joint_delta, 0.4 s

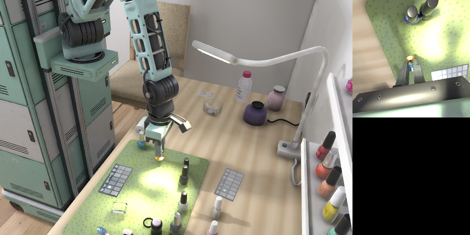R joints 31 41 3 119 -5 20 -24, 599 -326 57, 1 0 -100, 0 -100 0, 12. Torso joints 652. Camera 837 -954 674, -24 77 -59, 94 33 5

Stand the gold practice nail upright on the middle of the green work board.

R526508504476495517481497
